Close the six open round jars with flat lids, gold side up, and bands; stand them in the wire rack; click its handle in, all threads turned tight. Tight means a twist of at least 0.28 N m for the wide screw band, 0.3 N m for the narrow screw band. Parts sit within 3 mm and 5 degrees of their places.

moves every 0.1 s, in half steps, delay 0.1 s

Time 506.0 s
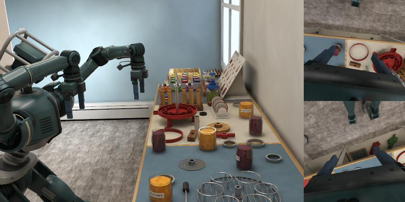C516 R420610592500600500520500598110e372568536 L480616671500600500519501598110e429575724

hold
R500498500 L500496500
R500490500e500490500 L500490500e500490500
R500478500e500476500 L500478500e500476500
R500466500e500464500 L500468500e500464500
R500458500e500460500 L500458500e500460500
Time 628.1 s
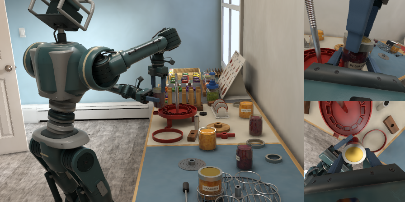C516 R503623712498600500562501421066e517548641 L508633712589509454454500411065e389606752

R502500501500526500500
R501500498500514500500
hold
hold
L501498503500494500500
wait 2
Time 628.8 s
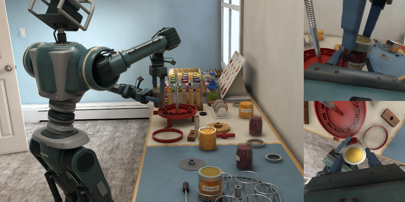C516 R503623712498600500550501414065e516547641 L508633712588509454454500411065e389606752

R500500500498504499490
hold
L499500502500494500527
L499500502
hold
hold
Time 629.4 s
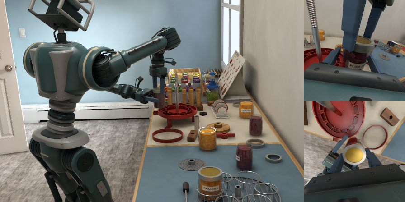C516 R503624712498600499548500413065e516547642 L508633712589509456456500410085e389607752

hold
hold
R501496498
R511494493
R526494486
R546492472500504500500
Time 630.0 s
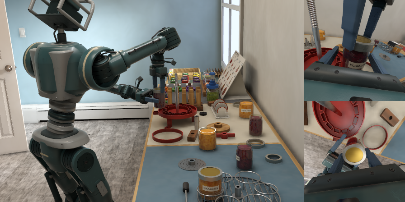C516 R504623712498600499549500413065e517547641 L508633712590509457457500410092e388608752

R563492454500506500500
R566492434500512500500
R558492419500518500500
R545494403500526500500
R535496394500532500500
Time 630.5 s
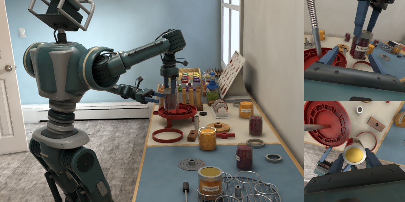C516 R519622698498600500541501409065e521548626 L508633712590509457457500410092e388608752

R529494389500534500500
R527494387498534499500e497532382
R527496387498534499500e488538383
R529500387500534500500e480550389
R529498389500534500500e471556390
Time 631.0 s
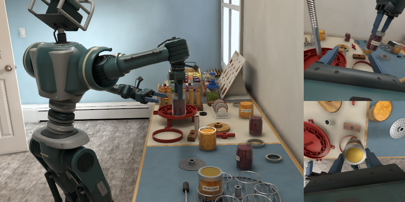C516 R527622669499600500512500401065e521554595 L508633712590509457457500410092e388608752

R529500387498536499500
R529502387498536499500
R529504389500534500500
R529506389500534500500
R529510387500534500500
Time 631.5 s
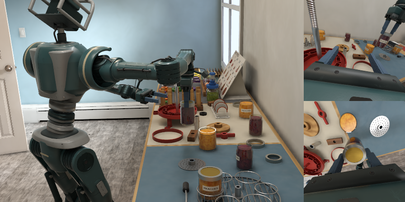C516 R534623639499600501479501402065e510570568 L508633712590509457457500410092e388608752

R529514387497534501500e440558443
R529516389497534501500
R530518392500534500500
R530520390500534500500
R528524391498534499500
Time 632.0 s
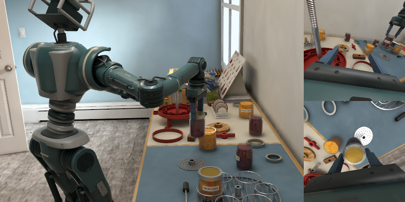C516 R542627610499600501450500414065e494584553 L508633712590509457457500410092e388608752

R528524391498534499500
R530522392498532499500
R530522392500532500500
R530522392500534500500
R529524394498534499500
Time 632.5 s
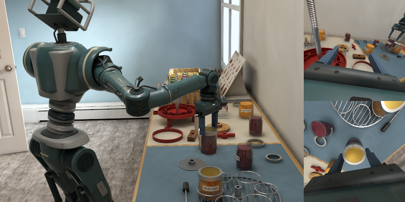C516 R550634581499600501426500433065e483587547 L508633712590509457457500410092e388608752

R525520405498530499500e494504498
R522516421498524499500e499506502
R515510446500516500500
R509504467498510499500
R505498487
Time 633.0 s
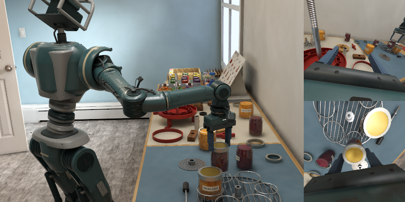C516 R555640557499600500412500453065e482588547 L508633712590509457457500410092e388607752

R503496497501502498500
hold
R499496502500500500500
R499496502
hold
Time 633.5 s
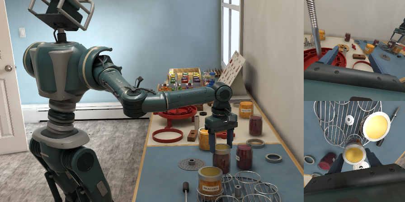C516 R556640555500600500410500455065e482588547 L508633712590509457457500410092e388608752

hold
R501502498
R501508498
R501516498
R501524498
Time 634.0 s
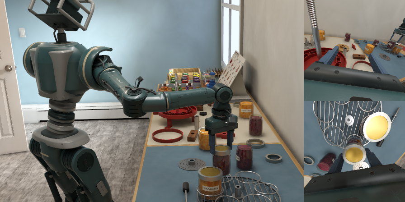C516 R556641555500600500411500455065e482588547 L508633712590509457457500410092e388608752

R499530497
R498532499e499510502
R498530499e501512503
R500524500
R500514500
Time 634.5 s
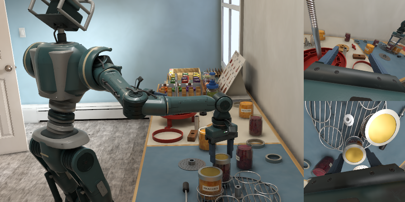C516 R556650555500600500411500455065e482590547 L508633712590509457457500410092e388608752

R500508500
R500504500
R500504500
R500504500500500500500
hold
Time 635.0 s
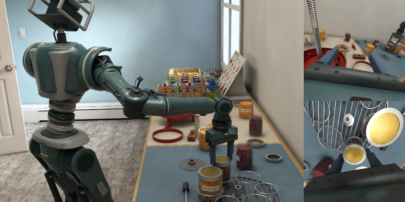C516 R556652555500600499411499455065e482590547 L508633712590509457457500410092e388608752

R498504499
hold
R500498500500500500500
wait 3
R500500500500500500511
hold
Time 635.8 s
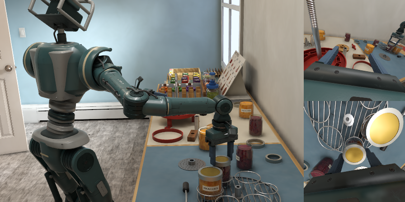C516 R556652555500600499411499455065e482590547 L508633712590509457457500410092e388608752

hold
hold
hold
R500492500
R497480501500500500528
R498462518500494500500
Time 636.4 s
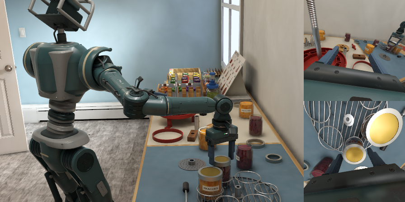C516 R556650555500600499411499455076e482589547 L508633712590509457457500410092e388608752

R498448542501488498500
R499458576500478500500e511492504
R499482606500468500500e523498512
R500496621502462501500e536494519
R500498625502462501500
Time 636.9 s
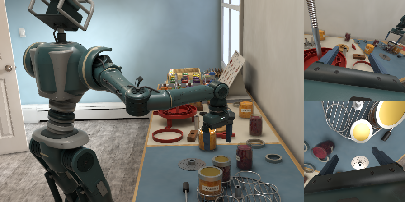C516 R556642573501600499421500439104e484588548 L508633712590509457457500410092e388608752

R498498625500462500500
R498498625500462500500
R500498625500462500500
R500496625502462501500
R498496625502462501500
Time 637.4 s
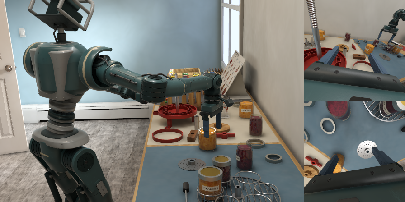C516 R556642607500600499447499415104e498580556 L508633712590509457457500410092e388608752

R498498625502462501500
R500498614500466500500
R499498597500470500500
R501498570503478499500
R499498544503486499500e517496529
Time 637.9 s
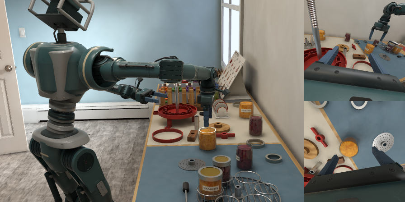C516 R555641636500600499476499403104e514568575 L508633712590509457457500410092e388608752

R501498522
R500500506500498500500
hold
hold
hold
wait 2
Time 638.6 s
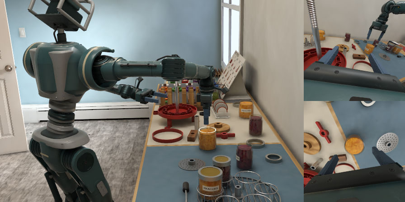C516 R555641640500600500480500402104e517567579 L508633712590509457457500410092e388608752

R501500498
hold
R501500498
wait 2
R502510501
R502522501
R501536498
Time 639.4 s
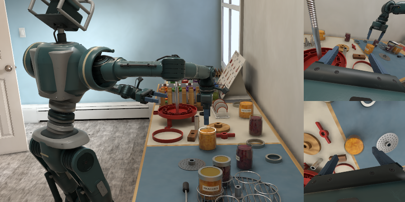C516 R556642640500600500480500402104e517567579 L508633712590509457457500410092e388608752

R501546498
R502546501
R502538501
R500530500
R500524500
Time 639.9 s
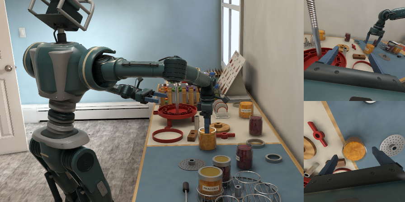C516 R556652640500600500480500402104e518569582 L508633712590509457457500410092e388608752

R500516500
R500510500
hold
hold
hold
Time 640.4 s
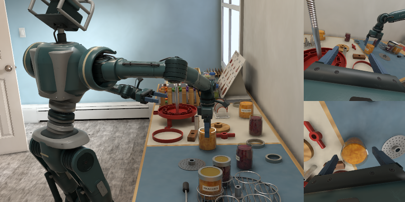C516 R556656640500600500480500402104e519569583 L508633712590509457457500410092e388608752

R500500500500500500460
R500500500500500500460
R500500500500500500460
R500500500500500500460
R500500500500500500460
R500500500500500500460
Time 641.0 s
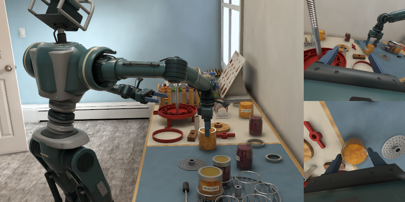C516 R556656640500600500480500402077e519569583 L508633712590509457457500410092e388608752

R500500500500500500490
R500500500500500500490
R500494500500500500490 L500488500500500500518
R500482500 L499466502
R499462502500496500500 L499452502
R497442508500490500500 L498454499
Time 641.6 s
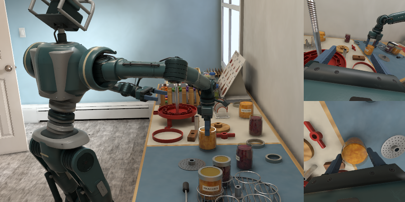C516 R556654640500600500480500402077e519569583 L508628713590509457457500410110e388606753

R493426519502474501500 L498468499
R490420539502448501500
R485426554501428498500
R482432562501418498500
R482436562500416500500
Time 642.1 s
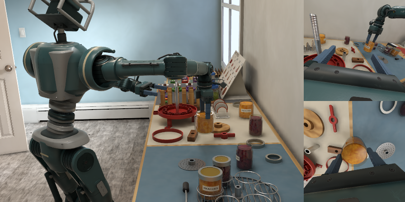C516 R554637649500600500523500403077e519566583 L508623712590509457457500410110e388602755

R484436562500414500500
R484438562500414500500
R482438562502414501500
R483438560502414501500
R483438560500414500500e506470549
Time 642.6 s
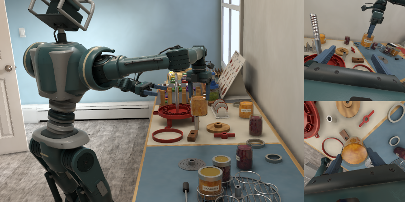C516 R549621665500600500585500448077e522561594 L508623712590509457457500410110e388602755

R482438562501414498500e505468553
R482436562501414498500e502472549
R484440558502418501500e501476551
R485448550500428500500e499478546
R489460538500444500500e497482537
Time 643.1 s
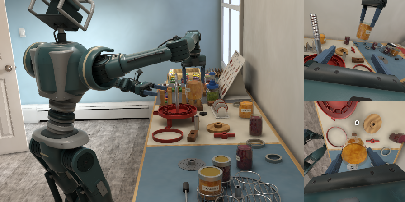C516 R545605681500600500598500522077e523554608 L508623712590509457457500410110e388602755

R493472525500464500500
R496482511500480500500
hold
R499494502
hold
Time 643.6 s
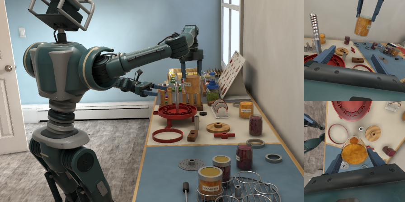C516 R544601685500600500589500545077e523552614 L508623712590509457457500410110e388602755

hold
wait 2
B504502501
B510505503
R499498502 L499500502 B518508505
B526511506
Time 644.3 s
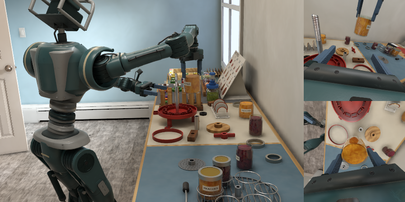C516 R544600687500600500589500545077e524552616 L508623714590509457457500410110e388602757

B533515508
B539518510
B544521511
B550524512
B555526514
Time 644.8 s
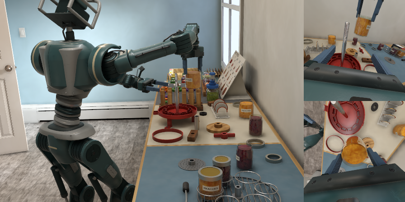C516 R548601711500600500588500548077e530552639 L511623737591509460460500408110e390602776

B558527515
B561529516
B563530516
B565531516
B566531516
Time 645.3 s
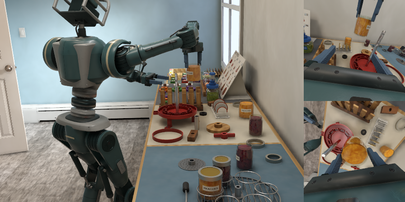C516 R553601753500600500585500553077e539552680 L515623777593509465465500406110e391602809

B566531517
B564530517
B561529516
B559528515
B555526514
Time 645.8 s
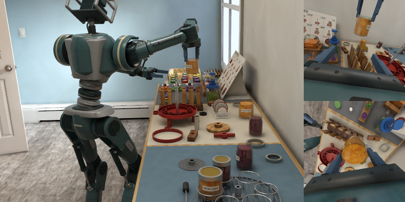C516 R556601800500600500582500558077e546552726 L516623821595509471471500404110e391602845

B551524513
B546521511
B540518510
B533515508
B527513507
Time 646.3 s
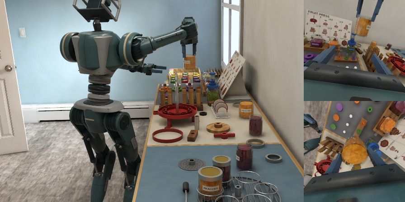C516 R556601835500600500579500561077e549552761 L515623854596509475475500403110e389602873

B520509505
B512506503
hold
hold
hold
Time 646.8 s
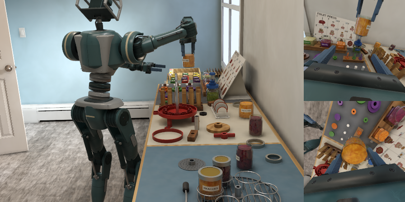C516 R556601848500600500578500563077e550552773 L515623866597509477477500403110e388602882

hold
hold
hold
hold
R487506506 L502522501
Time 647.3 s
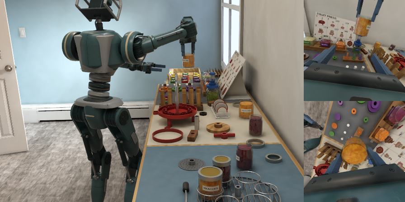C516 R555601847500600500578500563077e550552772 L515623866597509477477500403110e388602882

R471520515 L504544501
R448538526 L504548501
R430550535 L504538501
R420558540 L502522501
R420558540
